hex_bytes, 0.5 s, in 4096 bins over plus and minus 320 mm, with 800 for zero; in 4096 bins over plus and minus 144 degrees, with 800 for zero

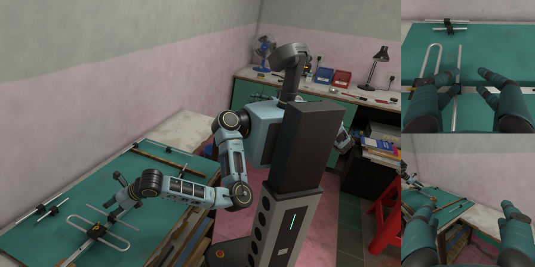R 335 525 1359, -99 7 -14, -15 -12 98, 112, tips 19 -66 131, 19 66 131, -19 66 131, -19 -66 131. L -240 697 737, -62 72 30, 43 0 90, 31, tips 19 24 131, 19 -23 131, -19 -23 131, -19 23 131. Base. Camera 804, 4 47 88, 100 -9 0

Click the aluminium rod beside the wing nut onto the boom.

7FF8017F98008008000008008008008008008008008008008008008008027FF7F7800801802B99800800800800800800800800800800800800800800800
